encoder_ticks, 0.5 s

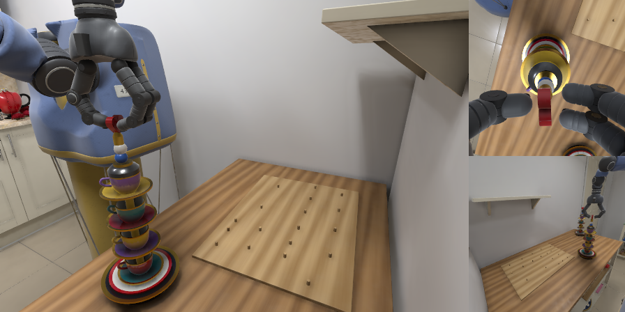R joints 150 57 -128 132 -81 32 138, 529 -350 367, 0 1 -100, 94 34 0, 28, tips 0 -26 158, 15 24 160, -15 24 160. Torso joints 664. Base. Camera 954 -622 475, -50 79 -35, 85 53 -1
3758,2694,590,3552,1122,2410,3613,28,0,-26,158,15,24,160,-15,24,160,664,0,0,2048

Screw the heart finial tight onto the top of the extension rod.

3793,2641,611,3504,1109,2481,3602,28,0,-27,158,15,24,160,-15,25,160,663,0,0,2048
